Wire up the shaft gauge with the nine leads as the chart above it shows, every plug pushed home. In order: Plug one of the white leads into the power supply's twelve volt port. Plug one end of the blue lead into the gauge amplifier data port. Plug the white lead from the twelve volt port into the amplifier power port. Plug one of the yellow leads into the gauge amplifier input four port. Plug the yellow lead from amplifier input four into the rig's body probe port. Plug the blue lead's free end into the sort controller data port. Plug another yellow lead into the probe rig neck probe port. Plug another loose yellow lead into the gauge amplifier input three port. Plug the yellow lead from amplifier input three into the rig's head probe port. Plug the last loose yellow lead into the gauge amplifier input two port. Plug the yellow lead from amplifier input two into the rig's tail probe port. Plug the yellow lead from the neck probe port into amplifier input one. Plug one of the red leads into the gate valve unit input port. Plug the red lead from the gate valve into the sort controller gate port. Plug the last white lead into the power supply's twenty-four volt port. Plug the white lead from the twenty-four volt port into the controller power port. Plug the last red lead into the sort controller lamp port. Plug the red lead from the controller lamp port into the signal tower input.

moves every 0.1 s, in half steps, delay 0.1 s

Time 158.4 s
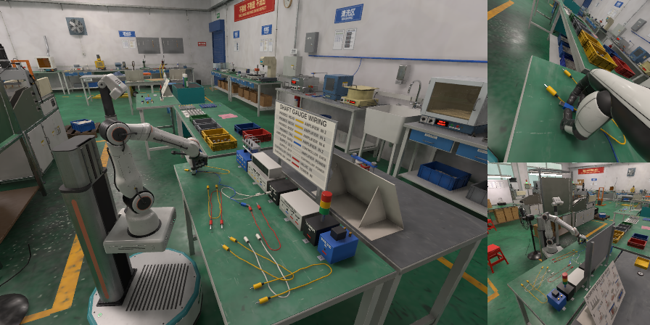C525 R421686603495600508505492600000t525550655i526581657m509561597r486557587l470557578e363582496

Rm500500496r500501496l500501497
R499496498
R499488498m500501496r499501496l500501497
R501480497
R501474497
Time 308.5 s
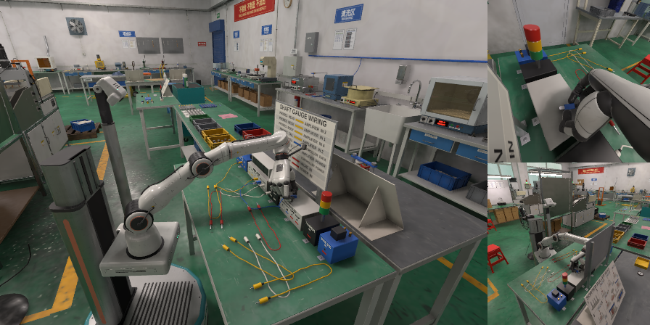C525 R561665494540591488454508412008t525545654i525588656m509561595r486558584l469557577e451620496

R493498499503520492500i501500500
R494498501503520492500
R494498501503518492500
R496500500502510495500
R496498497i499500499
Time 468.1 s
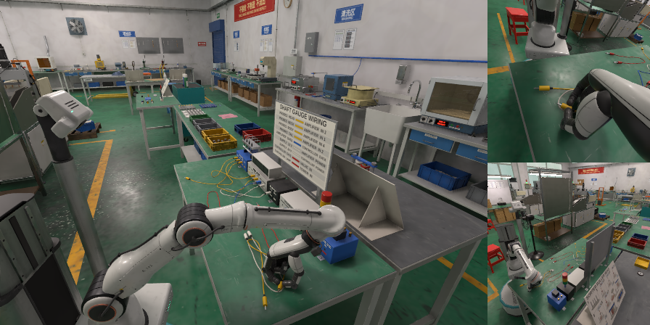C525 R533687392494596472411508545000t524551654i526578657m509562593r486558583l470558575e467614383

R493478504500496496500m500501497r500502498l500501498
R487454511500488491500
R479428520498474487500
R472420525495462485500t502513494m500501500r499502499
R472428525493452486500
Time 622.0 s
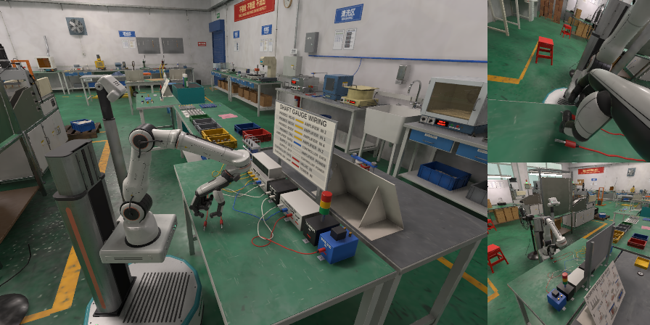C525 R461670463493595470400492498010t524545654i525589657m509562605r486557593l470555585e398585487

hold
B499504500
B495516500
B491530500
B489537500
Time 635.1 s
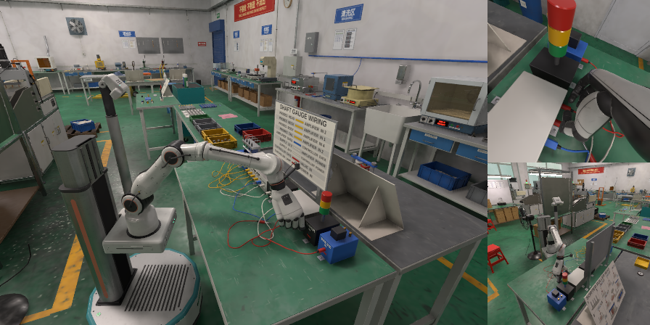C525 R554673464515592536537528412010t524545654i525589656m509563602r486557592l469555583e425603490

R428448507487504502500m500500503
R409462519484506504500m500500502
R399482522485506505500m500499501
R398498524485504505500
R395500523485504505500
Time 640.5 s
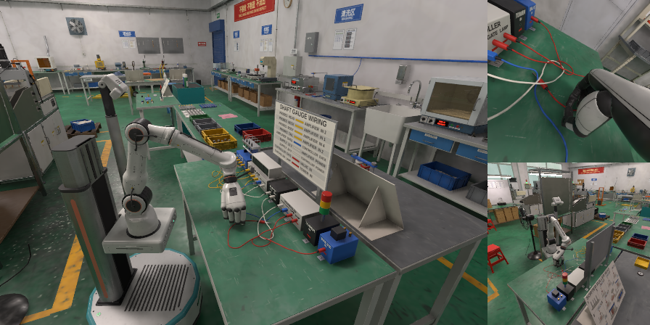C525 R498687477510600501514500401000t524557655i527574657m509562603r486557591l470555582e386583503

Rt502513493m500500495r500500496l501501496
Rm500500496r500501496
Rm500500496r500501496l501501497
Rm500500496r500501496l500501497
Rm500500496r500501496l500501497
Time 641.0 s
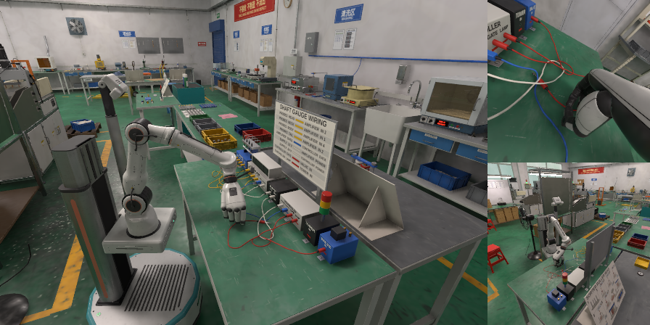C525 R498687477509600501514500401000t525557655i527574657m510562596r486558585l470557577e386583503

Rm500500496r500501496l500501497
Rm500501496l500501497
R493498499500498500500r499501497l500501498
R484492499500496500500m500502498r499502498l500501499
R471488496500494500500
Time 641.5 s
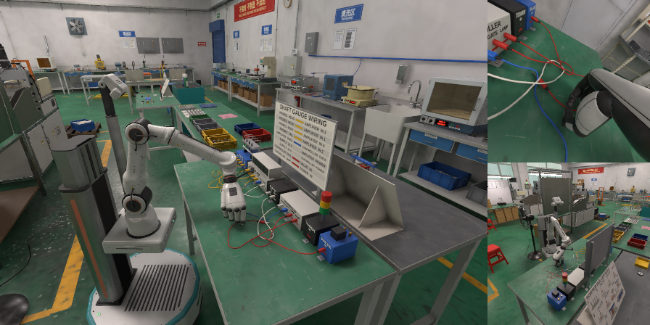C525 R497687477509600501515500401000t525557655i527574657m510563590r486559580l469559573e384583503

R457490495500492500500r500502499
R451494491500490500500
R447498484500490500500
R451500478500490500500
R453500472501490502500
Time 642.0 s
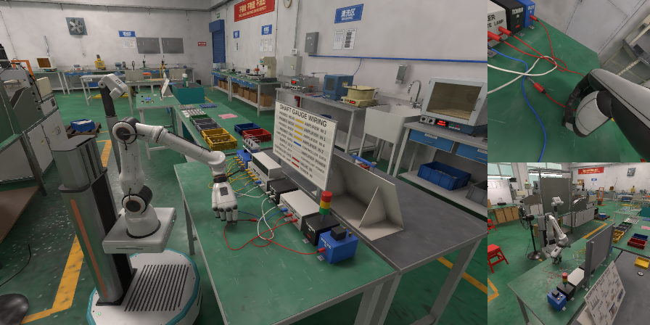C525 R485685474510600502523500403000t525557655i527574657m510564589r486561579l469559572e369581502

R459500471501492502500
R465500475500492500500
R473500482
R480500488500496500500
R489500492
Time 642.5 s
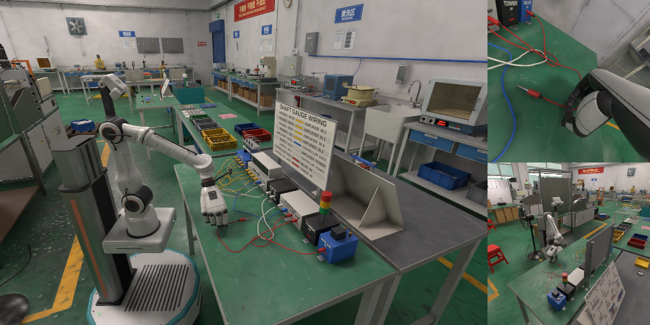C525 R476686469509600503530501405000t525557655i527574657m510564589r486561579l469559572e360582502

R496498496498500501500
Rt501511494i502489494
Rt501508496i502493496m500500499l500500499
Rt500506497i501494497
hold
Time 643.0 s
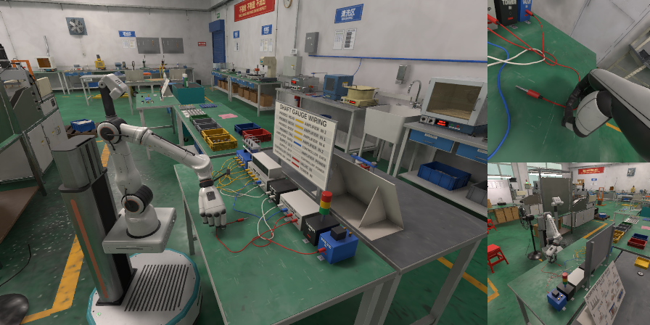C525 R475686468509600503531500405000t525557655i527574657m510564589r486561579l469559572e358582502

Rt500506497l501500500
Rm499500501
Rt501505497i501496497m499500502r500500501l500500501
Rt500498498i500503498m500497505r500499502l501499502
Rt500491499i499512499m500496510r500497508l502496508
Rt500488500i498514500m500499514r500496512l502497511
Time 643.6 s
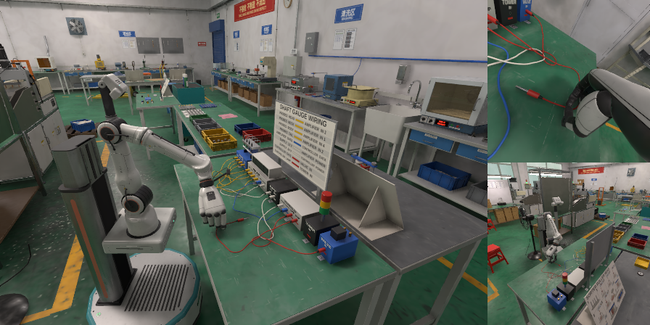C525 R475686468509600503531500405000t525557654i527575656m509563590r486561580l468559573e358582502

Rl501498509
Rr500499506
Rm500500503r500500503l500500502
Rm500500502
R500488500
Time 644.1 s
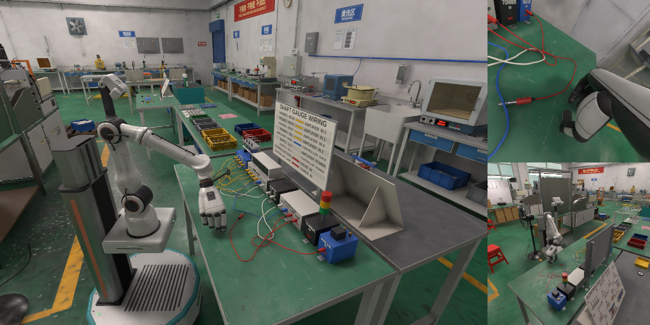C525 R475686468509600503531500405009t524545654i525589657m509562604r486557593l470556584e358582502

R500470500
R503450501503498496500
R512434505504496491500
R524430512504494487500
R538438519505492484500
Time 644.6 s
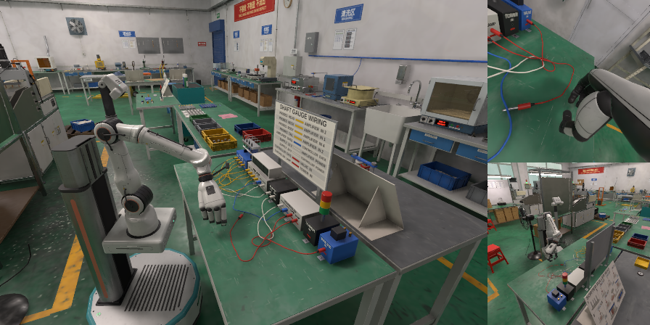C525 R477674469514599505532500405009t524545654i525589657m509562605r486557594l470556584e352583503

R547462521507494483500
R545492522506496486500
R536512518504496489500
R521520510503496492500
R509518504
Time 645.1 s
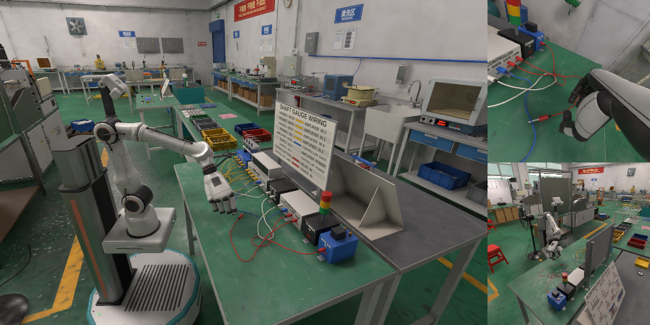C525 R488668474524597510537500407009t524545654i525589657m509562605r486557594l470556584e355583502

hold
hold
hold
R504506504502490499500
R510512511500478500500
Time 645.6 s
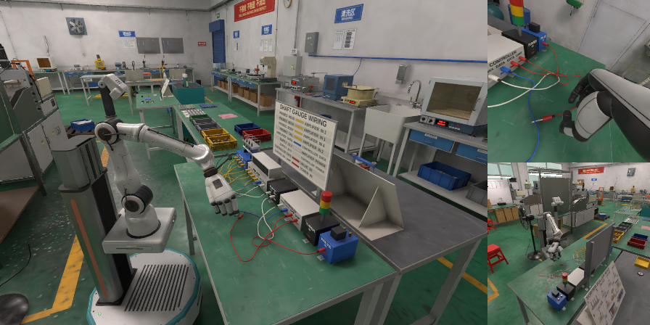C525 R489670475526596511539500408009t524545654i525589657m509562605r486557594l470556584e355582503

R514518515500468500500
R516522519500460500500
R518524518502456499500
R518522518501456497500
R518528518501462497500
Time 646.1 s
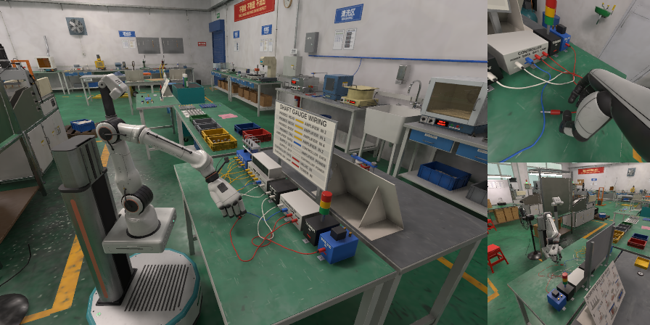C525 R493676479521596519564501424009t524545654i525589657m509562605r486557594l470556584e357582503

R515532517501470497500
R510534511501484497500
R504532504
R501526502
R498520501
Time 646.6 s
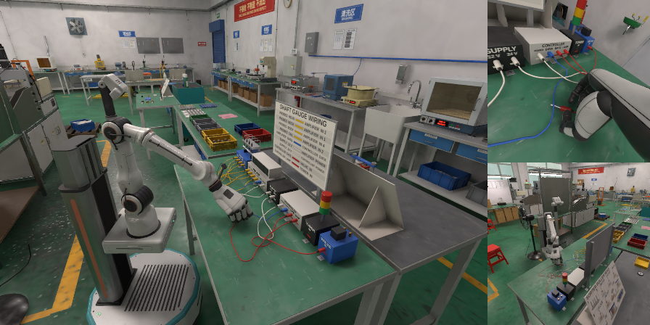C525 R496685483517596523580501440009t524545654i525589657m509562605r486557594l470556584e364582503

R497512499
R499508498
hold
Rt499502500i500498500
Rt500504501i501496501
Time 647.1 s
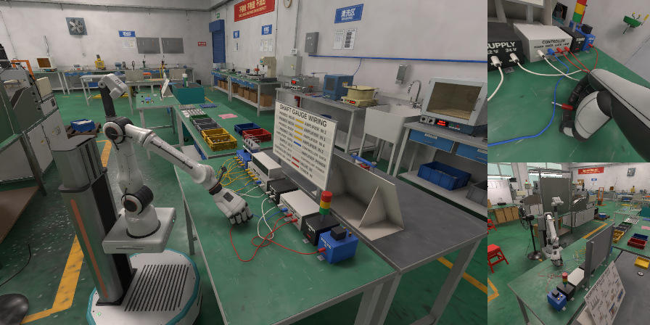C525 R496687483518596523580500440009t525545654i525588656m509562605r486557594l470556584e365581502

hold
Rt500503501i500496501
Rt500502500i500495500
R498504501t499502500i500495500
Rt499503500i500495500
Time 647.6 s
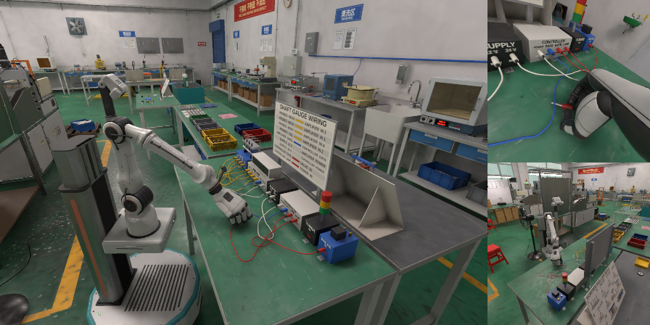C525 R496687483518596523580500440001t525550654i526582657m509562605r486557594l470556584e365581502

Rt499500499i500498499
Rt500505497i501494496m500500496r500501497l500500497
Rt501510495i502490494m500499495r500500496l501500496
Rt501511496i502490495r500500496l501501496
Rt501511496i502490495m500500495r500500496l501501496
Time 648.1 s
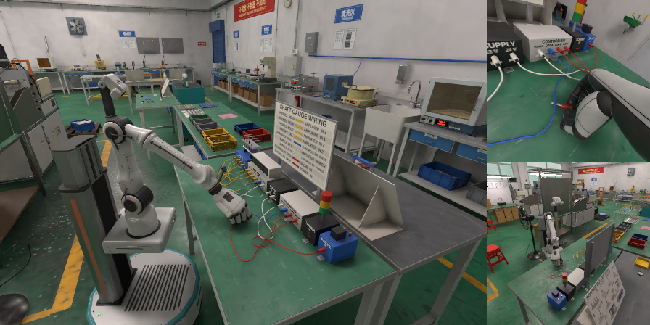C525 R496687483517596523580500440000t525551653i526579655m509561601r486557590l470556581e365582502

Rt501511496m500500495r500500496l501501497
Rt501511496i502490496r500500496l501501497
Rm500500496r500501496l500501497
Ri502489495m500500496r500501496l500501497
hold
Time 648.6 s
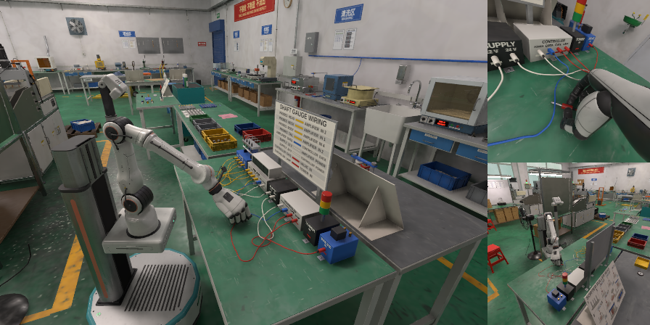C525 R496687483517596523580500440000t525551654i527579656m509561594r486558584l470558576e365581502

R498502496m500501496r499501496l500501497
R487496479
R478484462
R477454454t501510496i501491496m500502498r500502499l500501499
R482424455500504500500t501509496i501493496r500502499
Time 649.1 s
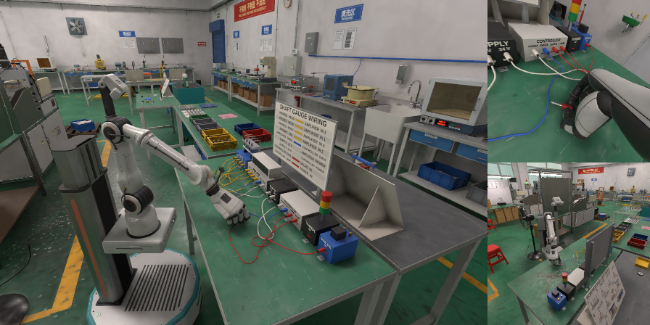C525 R493683477518596524580500440000t525551654i526579656m509563590r486559580l469559573e361582504

R501406462500512500500t501510496i501491496
R523408466499516503500t501511495i502490495r499502499
R548418462499520503500i502489494
R563432457499520503500t501513494i502488494
R575456453499520503500
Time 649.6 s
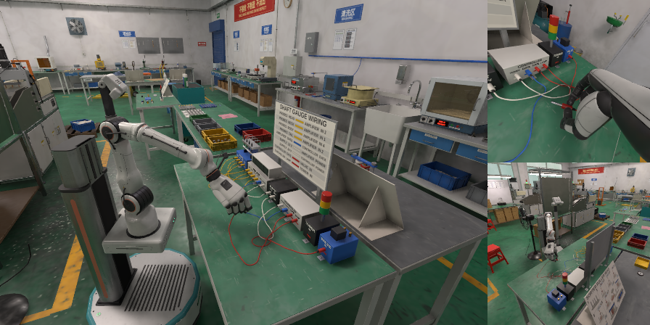C525 R501661466520596521570501428000t525551654i526579656m509564589r485561579l469560572e364582503

R583476447500520500500
R588492444500520500500
R587498445499520498500
R588500444497522499500
R587504445497522499500
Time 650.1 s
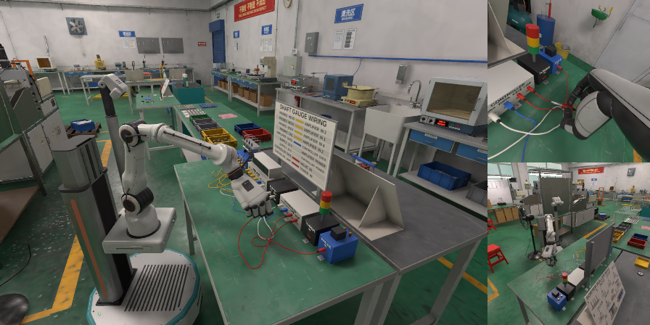C525 R524658451522596518555503417000t525552654i526579656m509564589r485561579l469560572e389584495

R582520450499520498500
R579536452498520496500
R569560459498522496500
R557572471498522496500
R550566488498518496500
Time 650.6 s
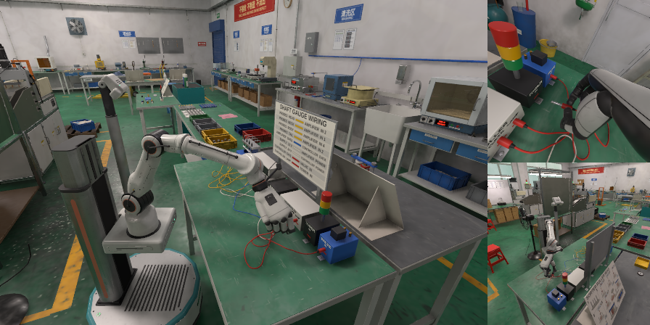C525 R544670438525596514538504408000t525552654i526579656m509564589r485561579l469560572e413594489

R544550503497512499500
R536534509497508499500
R526520512
R513506507
Rt501511496i502490495
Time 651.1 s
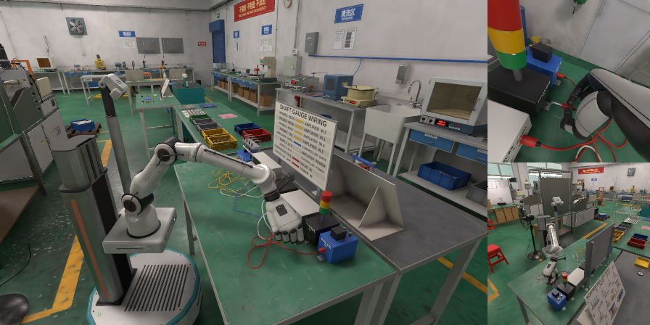C525 R553679440526596512532503405000t525552654i526579656m509564589r485561579l469560572e422600488

Rt500507497i501493497
Rt501505498i501494498
R501498502500502500500
R509496504500506500500i501494497
R515492508501510502500
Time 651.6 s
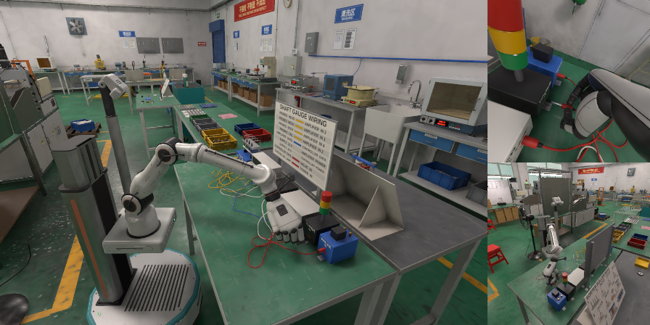C525 R554679440526596511530503405000t526551654i526580657m509564589r485561579l469560572e423601488

R515494508t500506497i501493496
R513496507501502502500t500508497i501492496
R509498504t501509496i502491495
R509498504t500505498i501494497
R506498504
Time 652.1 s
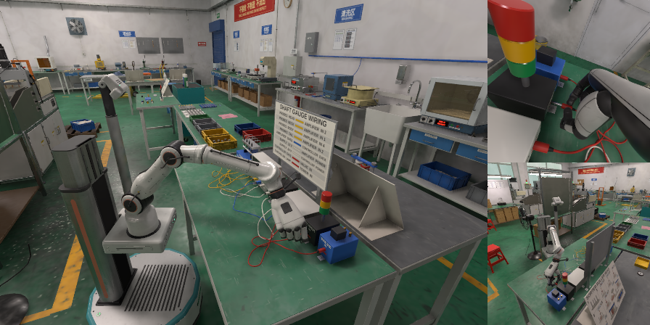C525 R557678441525596511527504404000t525552654i526580657m509564589r485561579l469560572e427604489

R504496503
R501496502
hold
hold
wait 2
R501498502497494499500t501507497i502492496
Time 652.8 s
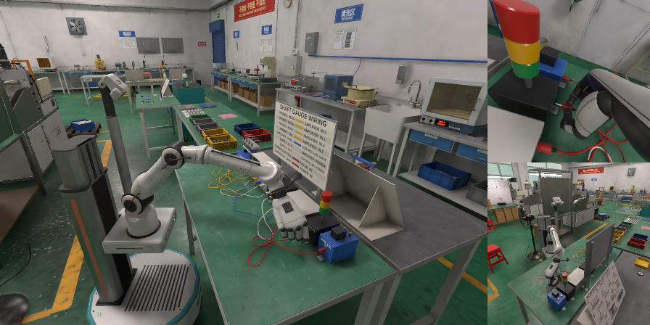C525 R558678442525596511527504404000t525551655i526580657m509564589r485561579l469560572e428605489

R504498503496486497500
R505498502496482497500t501508497
R504496500495484498500t500509496i501492495
R506498504496490497500t500508497i501492496
R510498506
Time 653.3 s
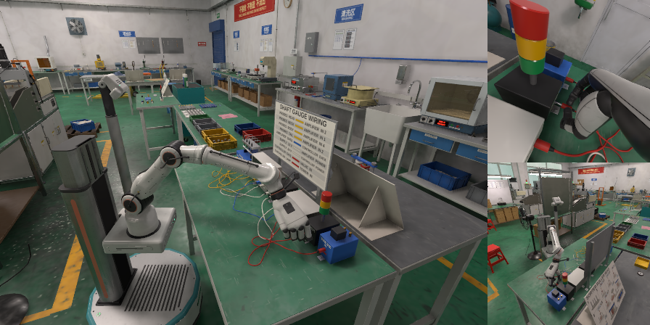C525 R560678442525596510539500408000t525552655i526579657m509564589r485561579l469560572e426604488

R511498508t501510496i502491496
R511498508t502511495i502489494
R508500507t503513494i502487493
R503500505t503515493i502486492
Rt504516492i503484491
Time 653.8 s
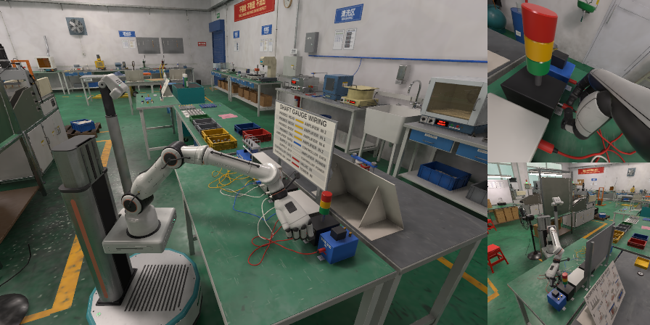C525 R562678443526596511539500408000t524552655i526579657m509564589r485561579l469560572e427605488

R503500505t504517491
R505500506
R506500508
R507500510
R510500511
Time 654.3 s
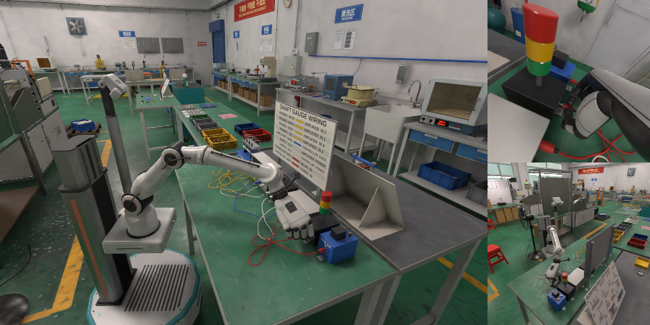C525 R562678443526596511539500408000t523552654i526579657m509564589r485561579l469560572e428605488

R513500512
R513500512
R513500512
R510500511
R511500513
